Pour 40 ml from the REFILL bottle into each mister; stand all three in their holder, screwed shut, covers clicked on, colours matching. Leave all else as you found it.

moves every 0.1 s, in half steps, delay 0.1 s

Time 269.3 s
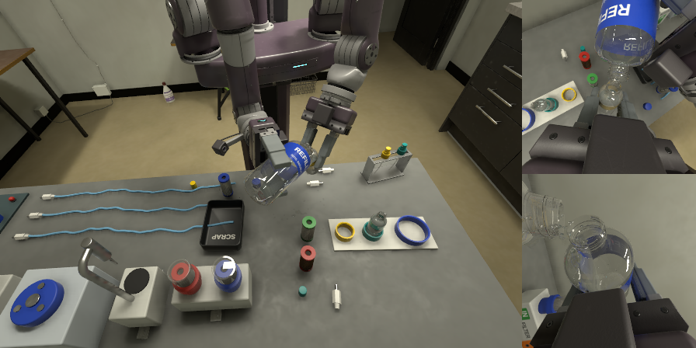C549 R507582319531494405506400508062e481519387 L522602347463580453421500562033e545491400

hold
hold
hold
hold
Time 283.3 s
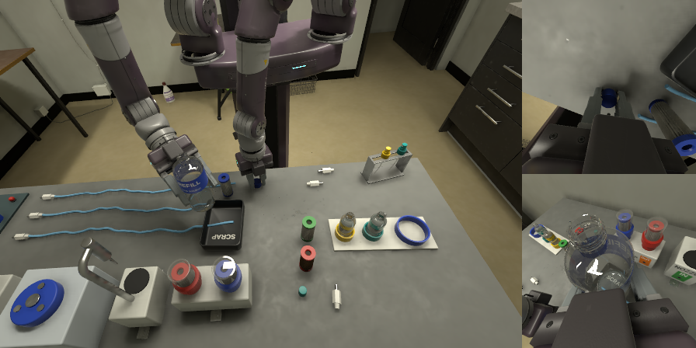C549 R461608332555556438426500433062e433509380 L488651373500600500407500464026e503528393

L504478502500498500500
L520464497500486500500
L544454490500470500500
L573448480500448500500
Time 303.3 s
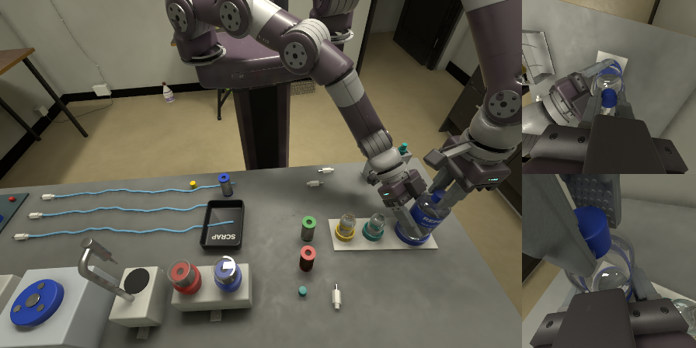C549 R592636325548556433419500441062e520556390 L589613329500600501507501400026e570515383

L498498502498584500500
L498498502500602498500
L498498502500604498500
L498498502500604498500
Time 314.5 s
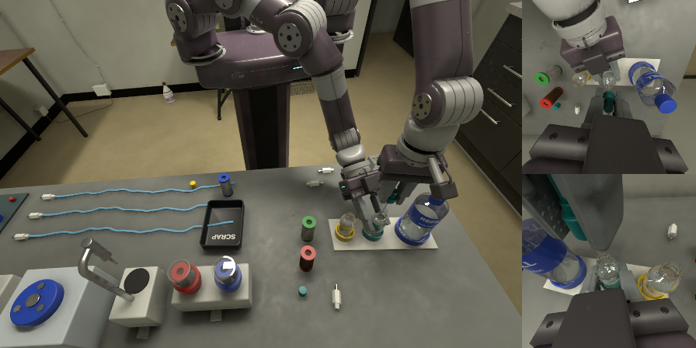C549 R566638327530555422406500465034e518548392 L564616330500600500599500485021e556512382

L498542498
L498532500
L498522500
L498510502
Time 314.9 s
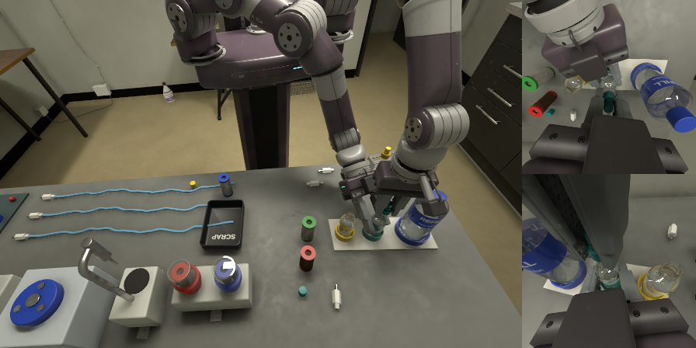C549 R566638327530555422406500465034e518548392 L564625329500600500599500485021e557519379

hold
L498498502
hold
hold
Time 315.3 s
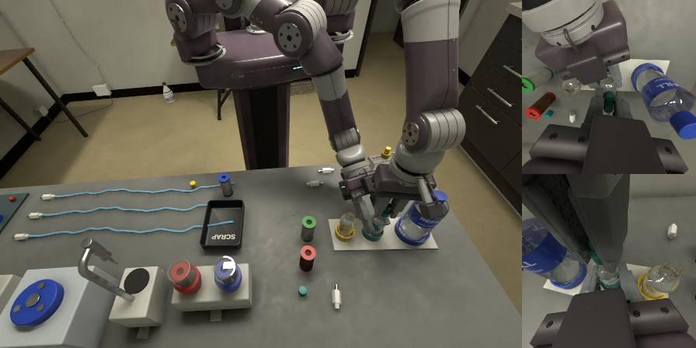C549 R566638327530554422406500465034e518548392 L564626329500600500599500485021e557520379

L496500502
L496504502
L498506502
L498504502
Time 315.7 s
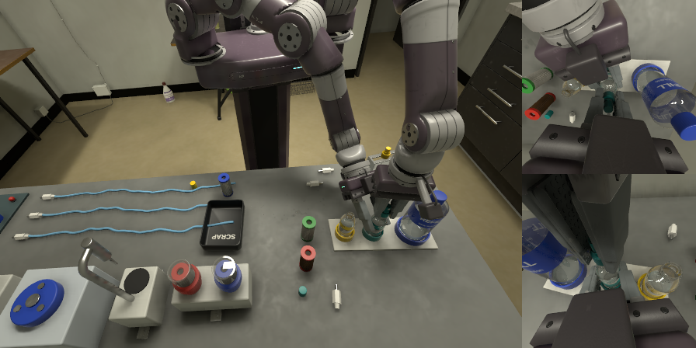C549 R566638327530554422406500465034e518548392 L564627329500600500599500485021e557520379

L498506502
hold
hold
hold
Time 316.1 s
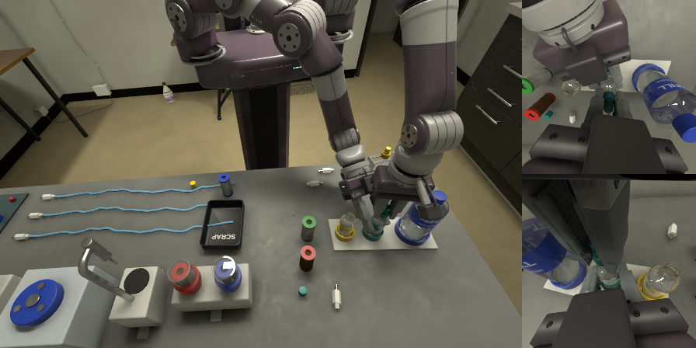C549 R566638327530554421406500465034e518548392 L564627329500600500599500485021e557521379

L498504502
hold
hold
L498506502
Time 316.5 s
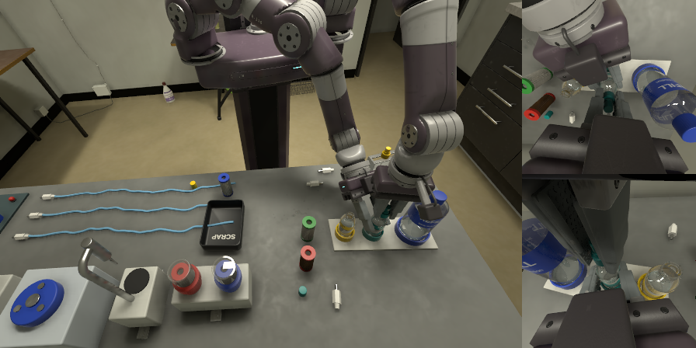C549 R566638327530554422406500465034e517548392 L564627329500600500599500485021e557521379

hold
hold
hold
hold
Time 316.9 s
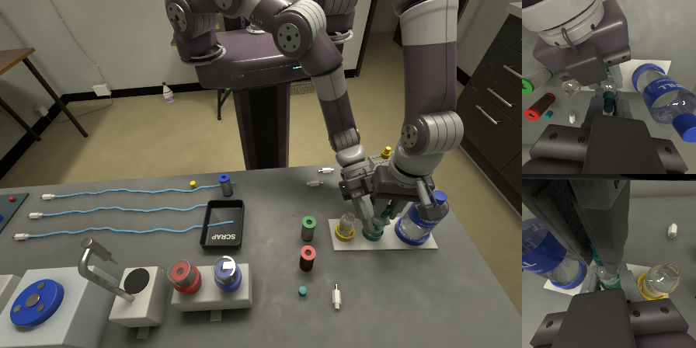C549 R566638327530554422406501465034e518548392 L564627329500600500599500485021e557521379

hold
hold
hold
L496504502
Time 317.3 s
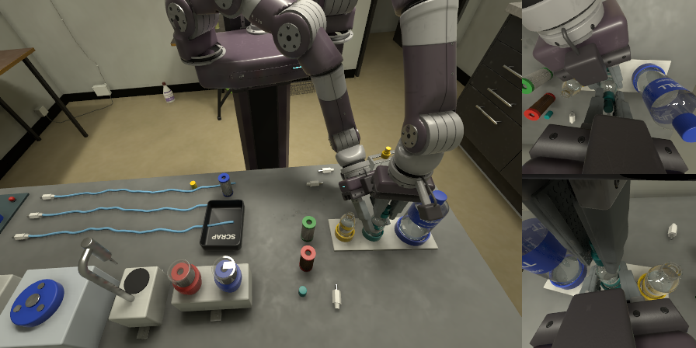C549 R566638327530554422406500465034e518548392 L564627329500600500599500485021e557521379

L498504504
L498504506
L500506504
hold
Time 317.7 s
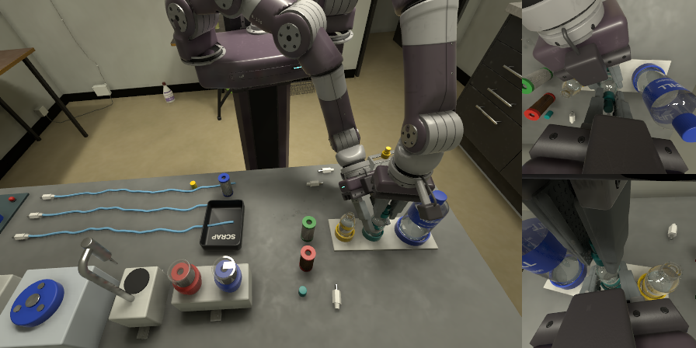C549 R566638327530554421406500465034e518549392 L564627329500600499599500485021e557521379

L502504502
hold
L500506500500500498500
R498498500500500500500 L496506500
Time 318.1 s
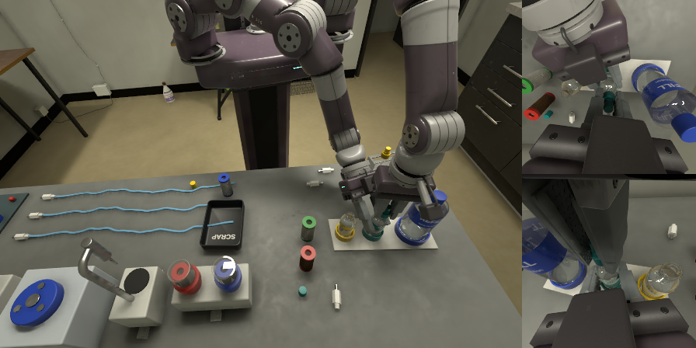C549 R566638327530555422406500465034e518548392 L564627329499600500599501485021e557521379

L496504500
L494504500
hold
L494506504
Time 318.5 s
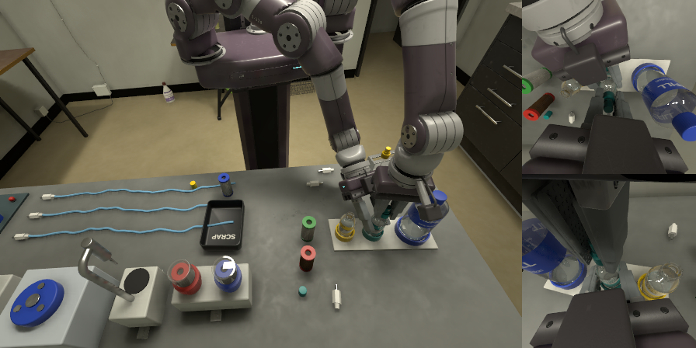C549 R566638327530555422406501465034e517548391 L564627329500600500599500484021e557521378

L492506504
L494504506
L496504508
L497506510
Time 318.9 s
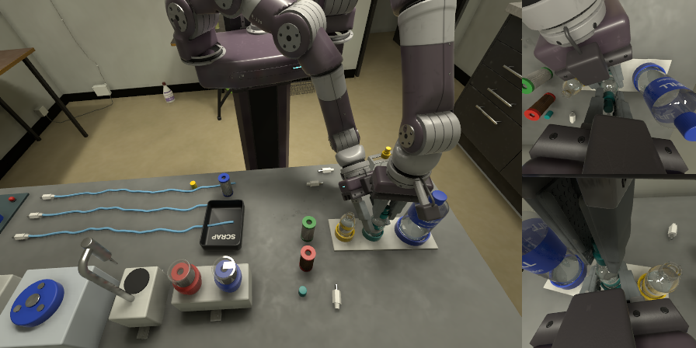C549 R566638327530554422406501465034e517548392 L564627329501600499599499484021e556521379

L499506510
L501506510
L502506508
L504504506
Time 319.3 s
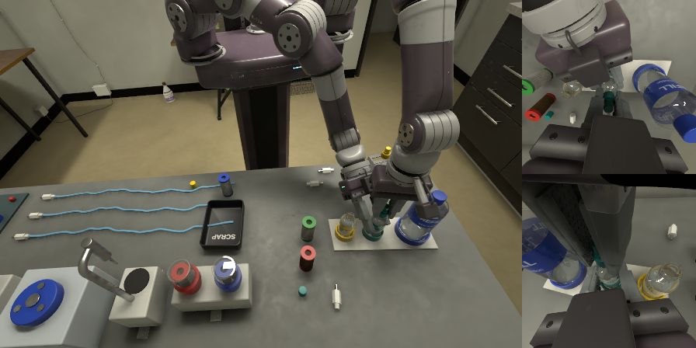C549 R566638327530554421407500465034e518549392 L564627329500600499599500484021e556520379

hold
L504506504
L504506502
L504504500
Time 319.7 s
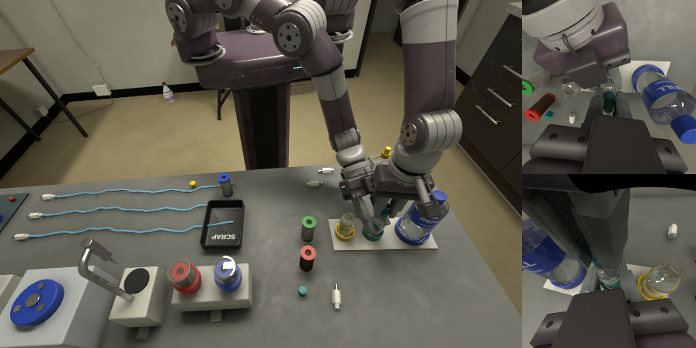C549 R566638327530555422407500464034e518548391 L564627330500600499599500485021e557520379

L504504498
L504504496
L504504496
L504504494
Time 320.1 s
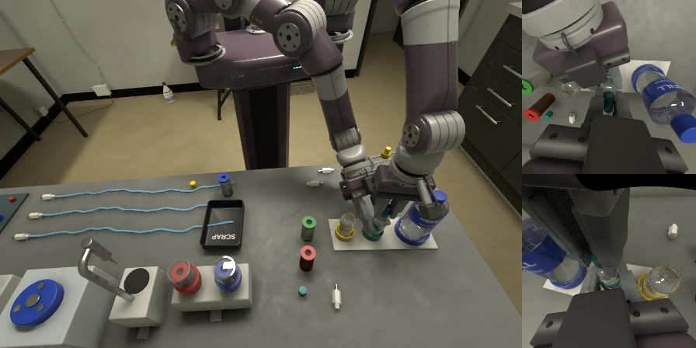C549 R566638327530555422407500464034e518548391 L564627329499600500599501484021e557521379

hold
R496498504 L502504494
L500504494
L500504494
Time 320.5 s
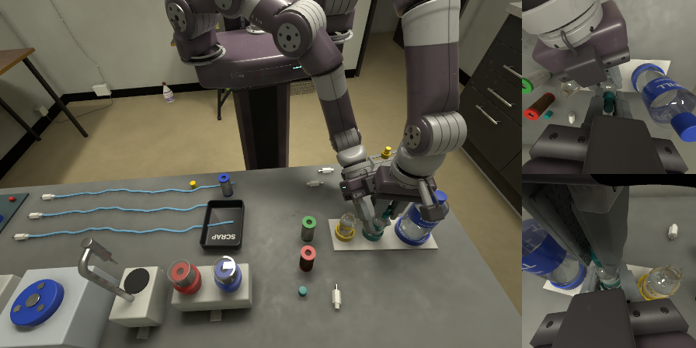C549 R566638326530555422407500464034e517548391 L565627329499600501599501484021e557521378

L498502496
L500496498
L500498500
L500500502
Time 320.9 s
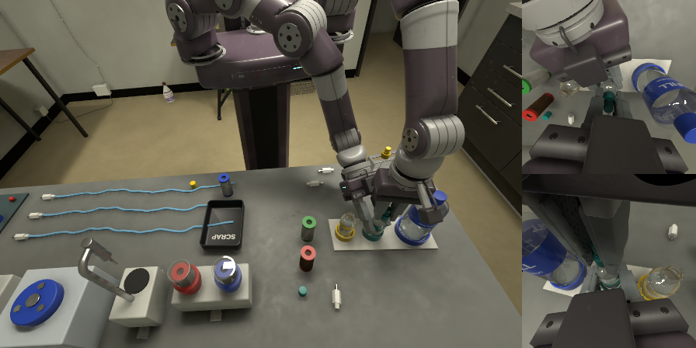C549 R566638326530555422406500465034e518548391 L564628328500600500599500484021e557522378

L498504502
L498504500
hold
L498500500
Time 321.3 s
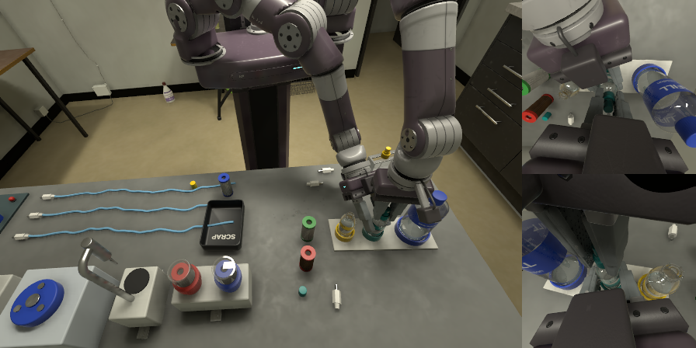C549 R566638326530555422406500465034e518548392 L564629329500600500599500485021e557522378

L498502500
L500504500
L498506500498500500500
hold
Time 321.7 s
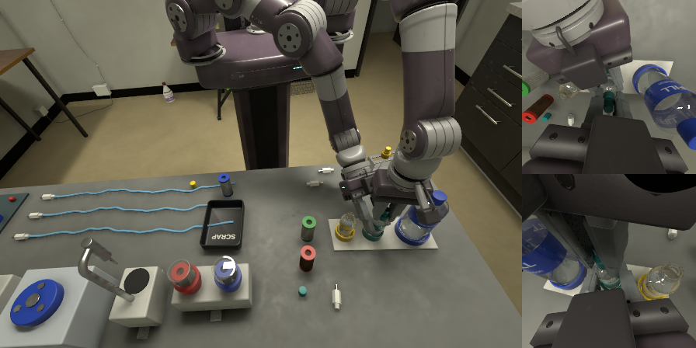C549 R566638326530555422406500465034e518548391 L564629329500600500599500485021e557523378

L498508502
L498508502500500500500
L498506502
L498506504
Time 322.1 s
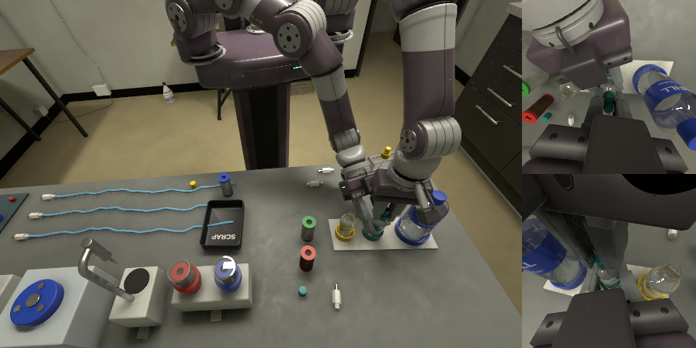C549 R566638326530554421406500465034e518549391 L564629329499600500599501485021e557523378

hold
R498498500500500500500 L498498502
hold
hold
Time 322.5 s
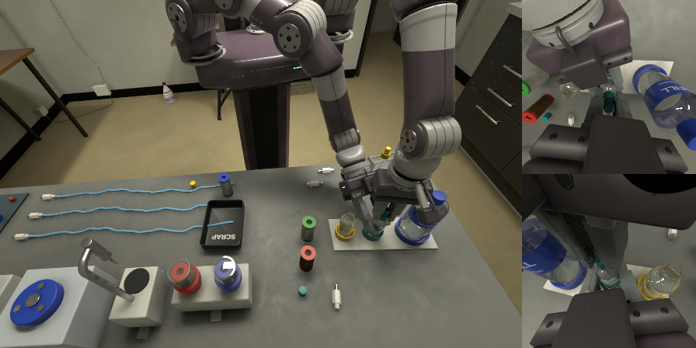C549 R566638326530554421406500465034e518549392 L564629329499600500599501485021e557523378

hold
L498498502
L498498502500508500500
L498500502500546500500
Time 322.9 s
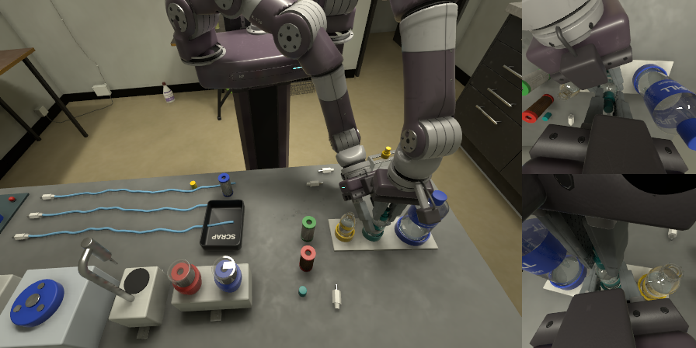C549 R566638326530554422406500465034e518548391 L564629329499600500599501484021e557523378

L498502502498586498500
R498498502 L498502502498608498500
L498502502500612498500
L498502502500614498500
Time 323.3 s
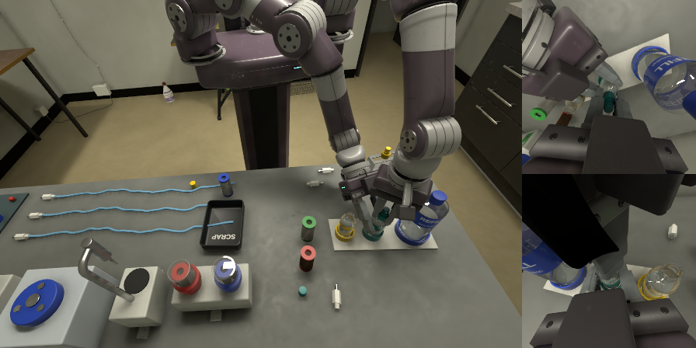C549 R566638326530554421406501465034e517549392 L564629329499600500579500438021e557523378

L498504502500612498500
L498502504500614498500
L498502504498614498500
L498502504498614498500
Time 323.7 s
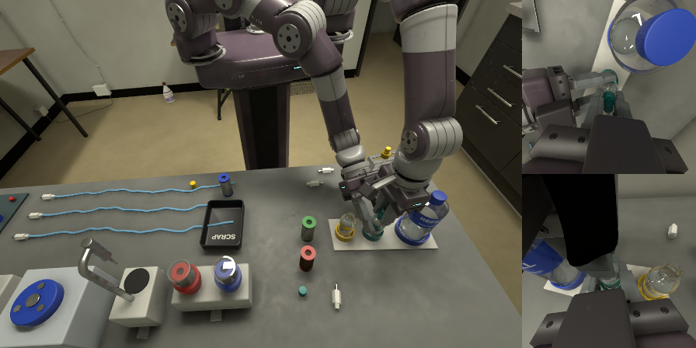C549 R566638326530554421406501465034e517549392 L564629328499600500509500400021e557523378

L496502504500614498500
L496502504500614498500
L496502504500614498500
L498502504498614498500
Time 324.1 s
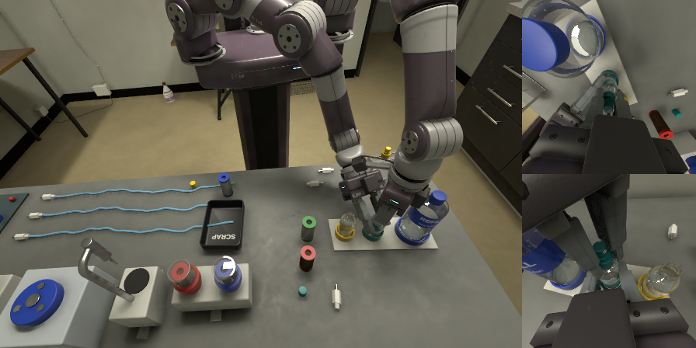C549 R566638326530554421406501465034e517549392 L564630328499600500433499425021e557523378

L498502506498614498500
L498502506498612496500
L498502504500612496500
L498504504500614496500
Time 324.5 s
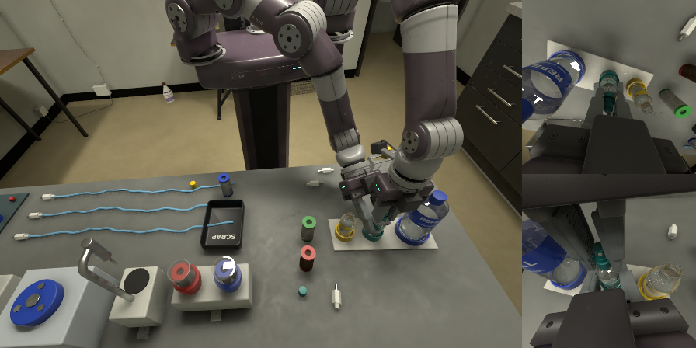C549 R566638327530554421406500465034e518549392 L564630328498600500400498508021e557523378

L498502504500614496500
L500502504498614496500
L500502504498614498500
L500502504498612496500
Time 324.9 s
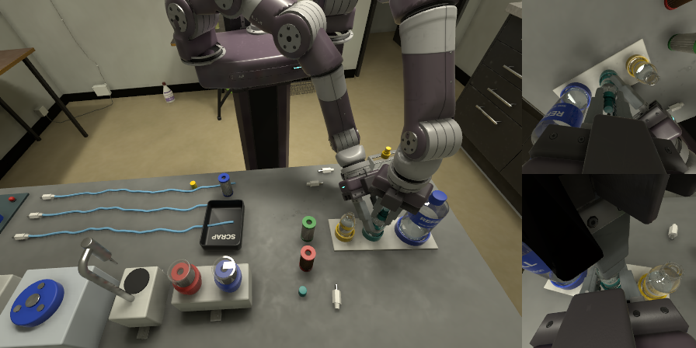C549 R566638327530554421407500464034e518549392 L564630328498600500437499578021e557524378

L500502504498614496500
L500502504498614496500
L500502502498612498500
L500502502498614498500
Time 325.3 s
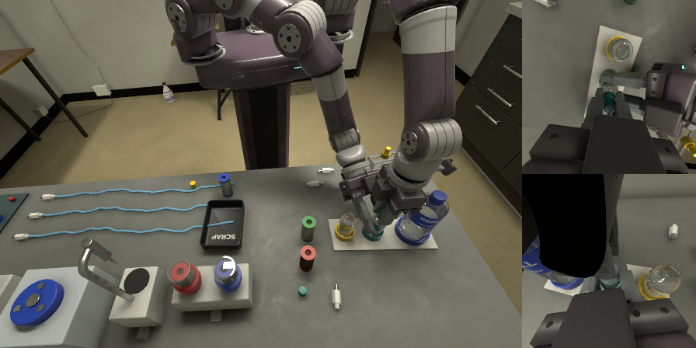C549 R566638327530554421407500464034e518549392 L564630329498600501514499599021e557524378

L500502502496614498500
L500502502496614496500
L500502500496606496500
L500500500498568498500
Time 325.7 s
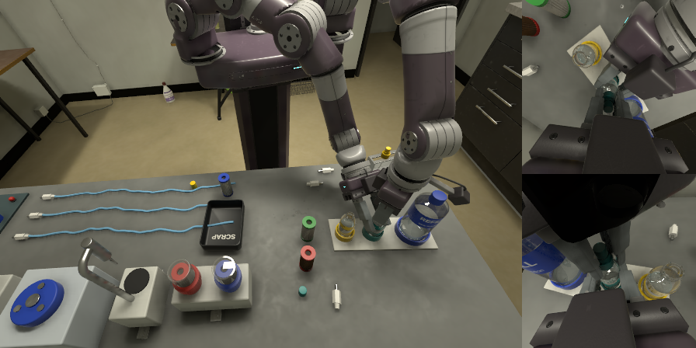C549 R566638327530554421407500464034e518549392 L564630329499600501575501566021e557524378

hold
hold
hold
hold
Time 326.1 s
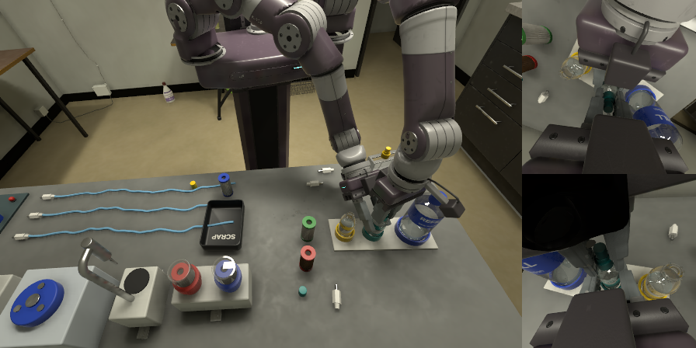C549 R566638326530554422407500465034e518549392 L564630329499600501592501540021e557524378

L498500502500500498500
hold
hold
L498498502500500500510
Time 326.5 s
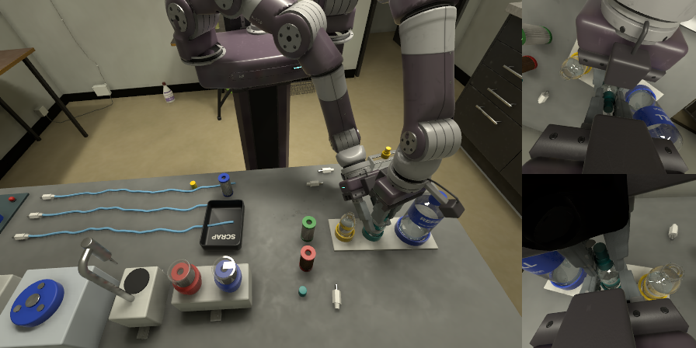C549 R566638326530554422406501465034e518549392 L564630329499600501592501540021e557524378

hold
hold
hold
L498498500500476498500
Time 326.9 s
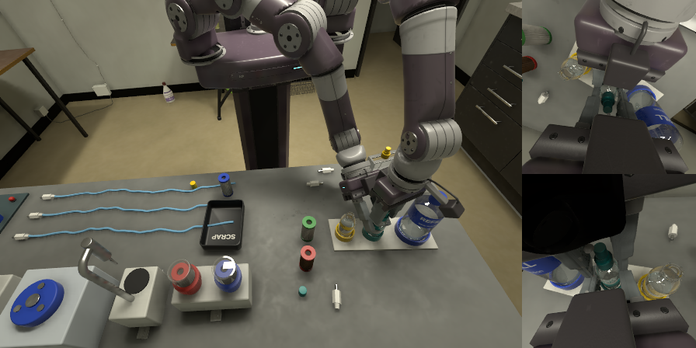C549 R566638326530554422406500465034e518548392 L564630329499600501592501540031e557524378

L498500500500436498500
L498500500500406500500
L498498502500396500500
L498498502500394500500
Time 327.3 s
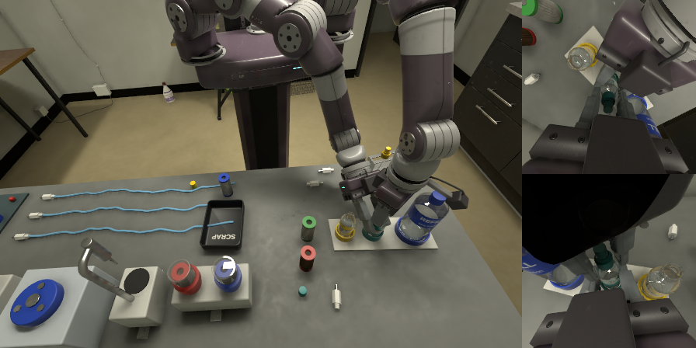C549 R566638326530554422406500465034e518548392 L564630329499600500563500578031e557524378

L498498502502394500500
L498498502502394500500
L498496502500394500500
L498496502500394500500
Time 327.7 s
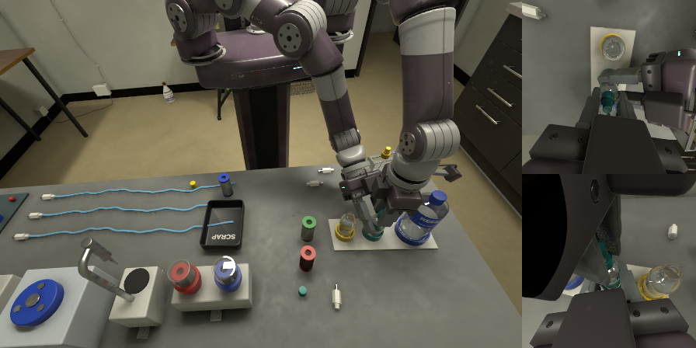C549 R566638326530554422406500465034e518548392 L564630329500600501501499600031e557524378

L498498502502396502500
L498498500502396502500
L498498500500394500500
L498498502500394500500
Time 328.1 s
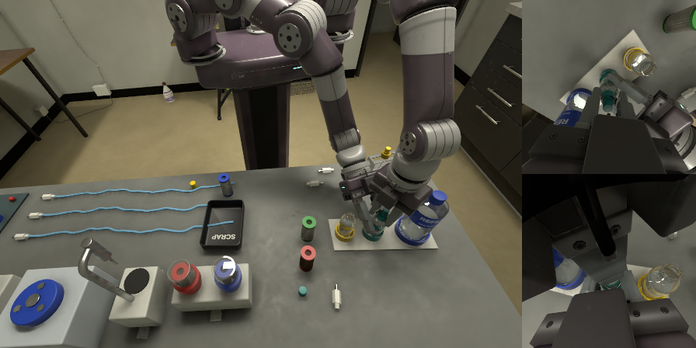C549 R566638326530554422406500465034e518548392 L564630329499600500432499573031e557524378

L498498502502394500500
L498496502502394500500
L498498502500394500500
L498498502500394502500
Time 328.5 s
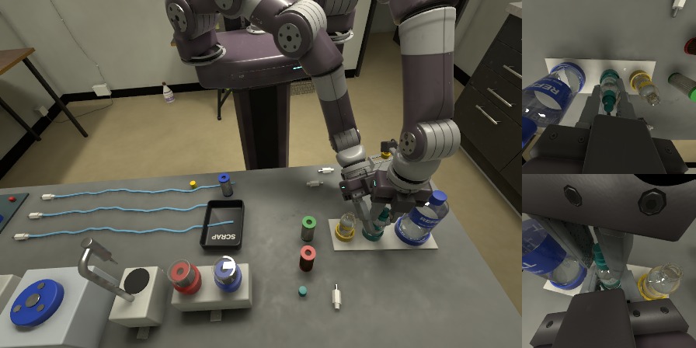C549 R566638326530554422406500465034e518548392 L564630329500600501400500506031e557524378

L498498502500394502500
L498496500502396500500
L496498500502394500500
L496498502500394500500
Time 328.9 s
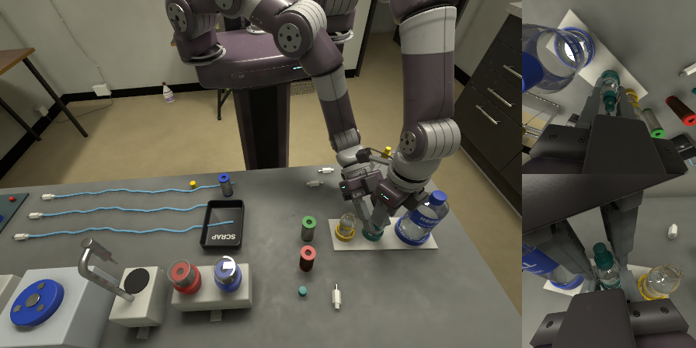C549 R566638326530554422406500465034e518548392 L564630329499600500423500436031e557524378

L498498502500396500500
L498496502500418500500
L498498502500458500500
L498498502
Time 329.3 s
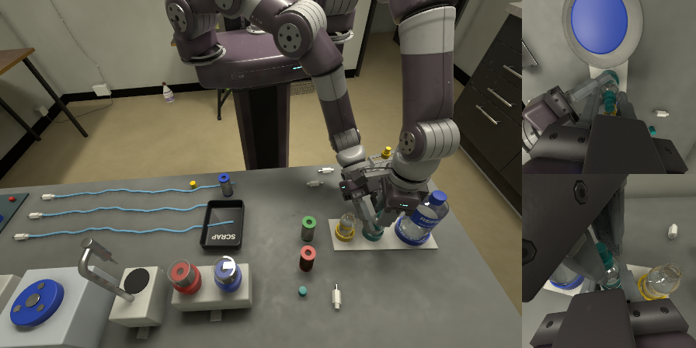C549 R566638326530554422406500465034e518548392 L564630329500600500487500401031e557523378

hold
L498498500500502500469
hold
L498498502500500500500
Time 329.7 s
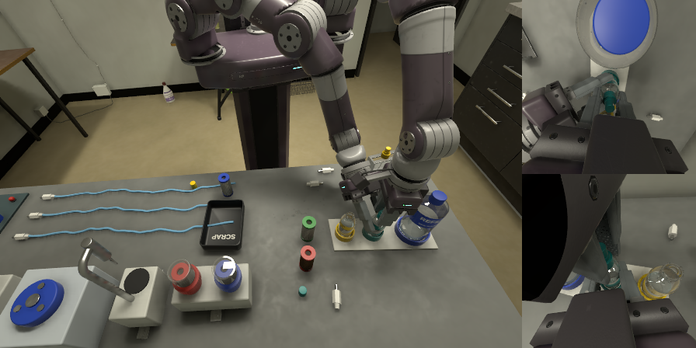C549 R566638327530554421406500465034e518548392 L564630329500600500488500401021e557523378

hold
hold
hold
L498498502500542500500
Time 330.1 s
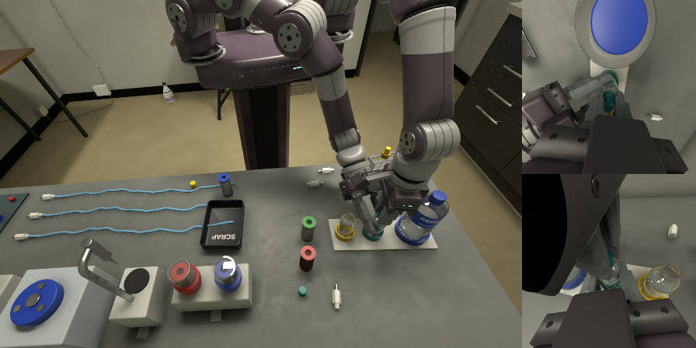C549 R566638327530554422406500465034e518548392 L564630329499600500489500401021e557524378

L498498502500584500500
L498498502498602500500
L498498504498602498500
L498498504500604498500
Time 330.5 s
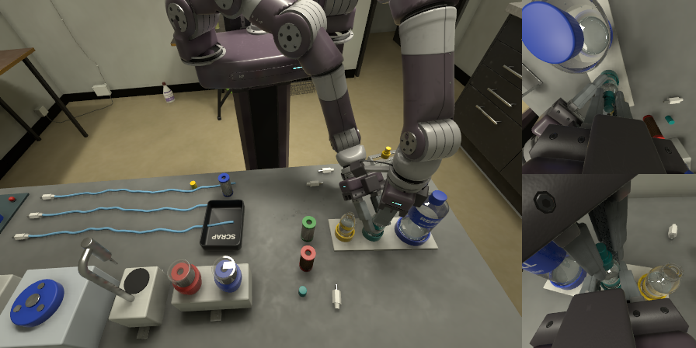C549 R566638326530555422406500465034e518548392 L564630328499600500444499417021e557524378

L498498502500606498500
L498498502500604498500
L498498502500604498500
L498498504500604498500
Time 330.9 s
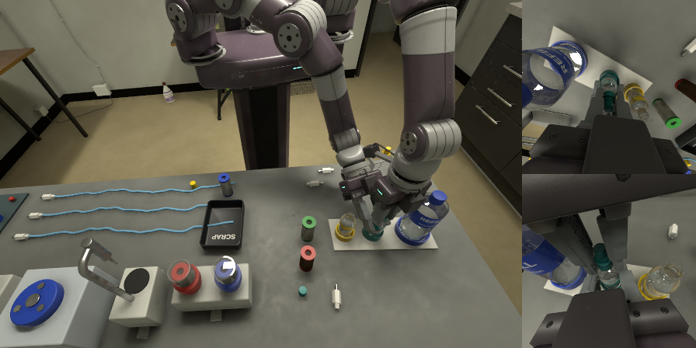C549 R566638327530554422406501465034e517548392 L564630329498600500403499477021e557524378

L498498504498604496500
L498498502498604496500
L498498502500606496500
L498498502498606496500
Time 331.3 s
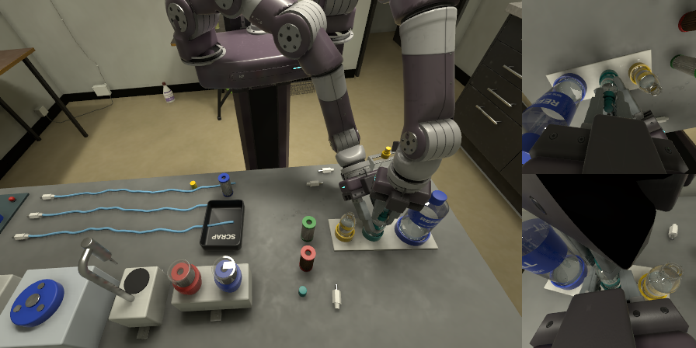C549 R566638327530554421406501465034e517549392 L564630329498600500418498557021e557524378

L498498502498604498500
L498498502498604498500
L500498502498602496500
L498498502498604496500
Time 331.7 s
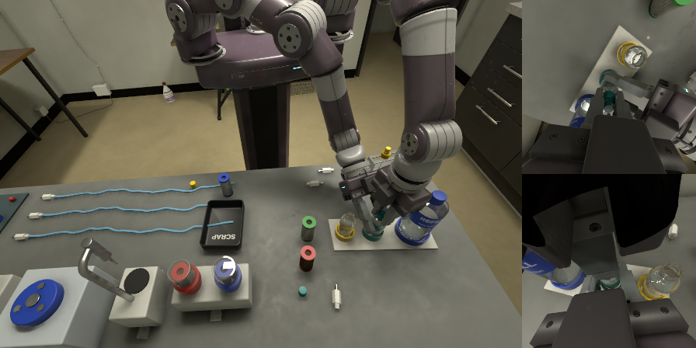C549 R566638326530554421406501465034e517549392 L564630329498600501471499596021e557524378

L498498502498604498500
L498498502498592498500
L500498502498580498500
L498498502498576498500
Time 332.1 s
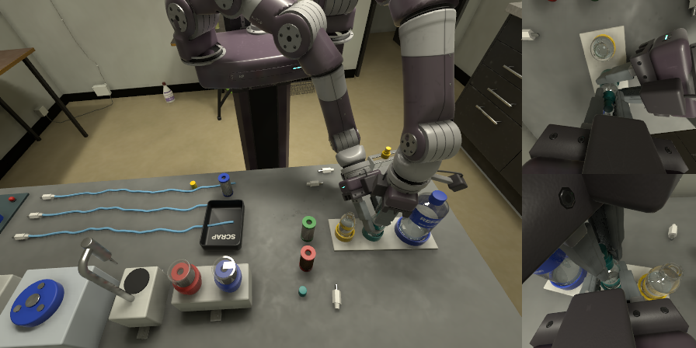C549 R566638326530554421406500465034e518549392 L564631329499600501540500592021e557524378

L498498502498576498500
L498498504498576500500
L498498504500572500500
L500498504500546500500
